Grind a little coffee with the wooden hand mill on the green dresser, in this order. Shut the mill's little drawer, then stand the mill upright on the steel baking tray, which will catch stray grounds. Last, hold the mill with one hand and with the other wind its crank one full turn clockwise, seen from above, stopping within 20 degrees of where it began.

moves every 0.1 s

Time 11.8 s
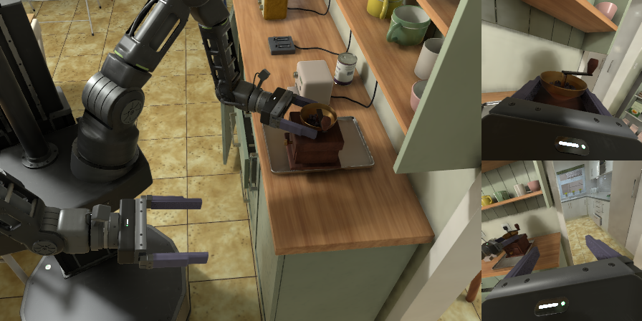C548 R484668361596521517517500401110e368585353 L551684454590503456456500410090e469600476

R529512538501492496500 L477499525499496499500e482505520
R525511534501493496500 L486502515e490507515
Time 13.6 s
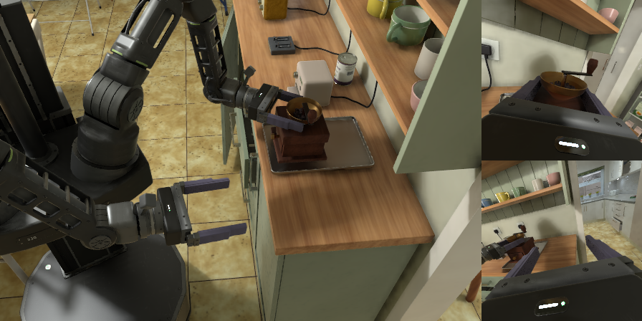C548 R497674378595514530530500405110e385594354 L545686461591502459459500409090e464602483

L499500501
L499504501
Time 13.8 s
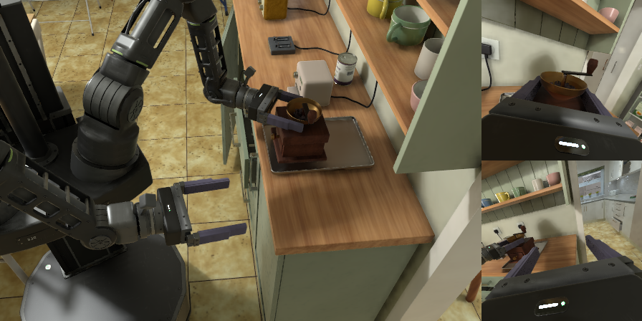C548 R497674378595514530530500405110e385594354 L545687461591502459459500409090e464603484

L500508501
L500509501
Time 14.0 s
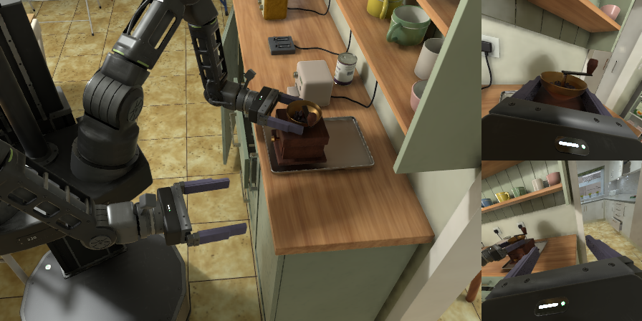C548 R497674378595514530530500405110e385594354 L545690462591502459459500409090e464605485

L499508501
L499505500
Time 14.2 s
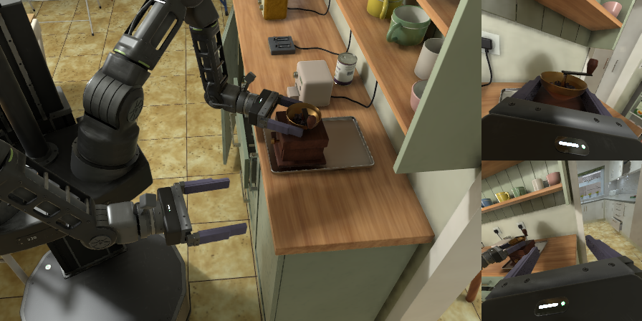C548 R497674379594514530530500405110e385594354 L545692462591502459459500409090e465607487

L499503500
L499503500500500500520
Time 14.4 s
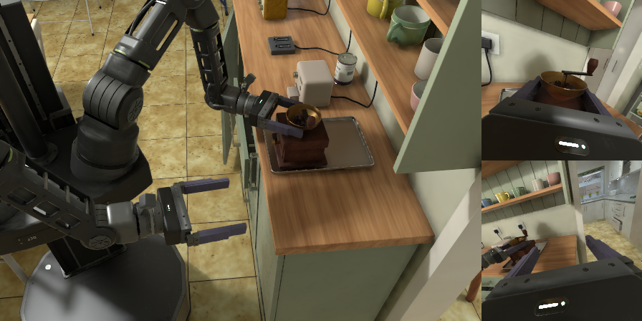C548 R497674378595514530530500405110e385594354 L545692462591501459459500409090e465609488

L498503500
hold
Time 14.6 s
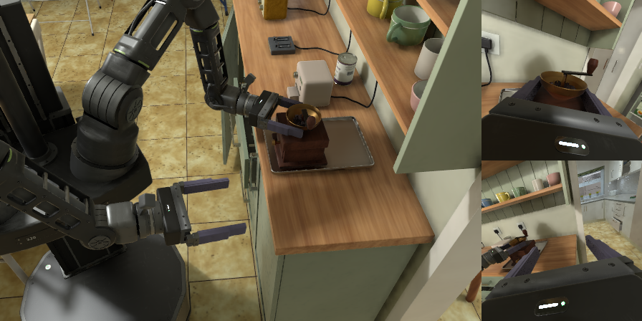C548 R497674378595514530530500405110e385594354 L545692462591501459459500409090e465609488

hold
hold
